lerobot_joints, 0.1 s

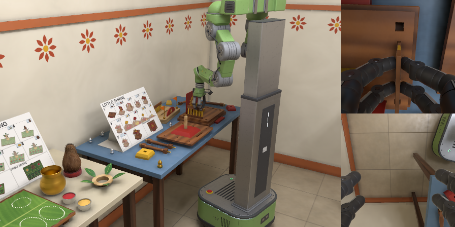R joints 75 -29 87 53 123 144 -56, 180 -564 266, 0 0 -100, -26 97 0, 93, tips 18 -55 147, 18 55 147, -18 54 147, -18 -54 147. L joints -25 -56 61 85 35 -108 -16, 284 100 109, 2 -2 -100, -25 97 -2, 0, tips 19 8 145, 18 -8 146, -18 -8 146, -18 8 146. Torso joints 784. Base. Camera -1185 1826 895, 67 -66 -34, -70 -71 0
{"right_j1.pos": 74.7, "right_j2.pos": -28.8, "right_j3.pos": 86.7, "right_j4.pos": 52.7, "right_j5.pos": 123.3, "right_j6.pos": 143.6, "right_j7.pos": -56.4, "right_grip.pos": 74, "right_thumb_x.pos": 18.4, "right_thumb_y.pos": -54.6, "right_thumb_z.pos": 146.6, "right_index_x.pos": 18.4, "right_index_y.pos": 54.8, "right_index_z.pos": 147.0, "right_middle_x.pos": -18.4, "right_middle_y.pos": 54.0, "right_middle_z.pos": 146.8, "right_ring_x.pos": -18.4, "right_ring_y.pos": -54.5, "right_ring_z.pos": 147.1, "left_j1.pos": -25.2, "left_j2.pos": -55.9, "left_j3.pos": 61.4, "left_j4.pos": 85.5, "left_j5.pos": 35.0, "left_j6.pos": -108.5, "left_j7.pos": -15.8, "left_grip.pos": 0, "left_thumb_x.pos": 18.6, "left_thumb_y.pos": 7.6, "left_thumb_z.pos": 145.1, "left_index_x.pos": 18.4, "left_index_y.pos": -7.6, "left_index_z.pos": 145.5, "left_middle_x.pos": -18.4, "left_middle_y.pos": -7.7, "left_middle_z.pos": 146.1, "left_ring_x.pos": -18.4, "left_ring_y.pos": 7.6, "left_ring_z.pos": 145.8, "t1.pos": 783.8, "forward.pos": 0.0, "left.pos": 0.0, "turn_left.pos": 0.0}

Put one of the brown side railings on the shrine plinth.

{"right_j1.pos": 74.8, "right_j2.pos": -28.8, "right_j3.pos": 86.7, "right_j4.pos": 52.7, "right_j5.pos": 123.3, "right_j6.pos": 143.6, "right_j7.pos": -56.4, "right_grip.pos": 75, "right_thumb_x.pos": 18.4, "right_thumb_y.pos": -55.1, "right_thumb_z.pos": 146.5, "right_index_x.pos": 18.4, "right_index_y.pos": 55.2, "right_index_z.pos": 147.0, "right_middle_x.pos": -18.4, "right_middle_y.pos": 54.9, "right_middle_z.pos": 146.8, "right_ring_x.pos": -18.4, "right_ring_y.pos": -54.8, "right_ring_z.pos": 147.1, "left_j1.pos": -24.6, "left_j2.pos": -55.2, "left_j3.pos": 61.6, "left_j4.pos": 84.4, "left_j5.pos": 35.7, "left_j6.pos": -109.4, "left_j7.pos": -15.9, "left_grip.pos": 0, "left_thumb_x.pos": 18.5, "left_thumb_y.pos": -16.9, "left_thumb_z.pos": 130.1, "left_index_x.pos": 18.4, "left_index_y.pos": 26.9, "left_index_z.pos": 121.3, "left_middle_x.pos": -18.4, "left_middle_y.pos": 29.8, "left_middle_z.pos": 120.5, "left_ring_x.pos": -18.4, "left_ring_y.pos": -29.2, "left_ring_z.pos": 120.3, "t1.pos": 783.9, "forward.pos": 0.0, "left.pos": 0.0, "turn_left.pos": 0.0}
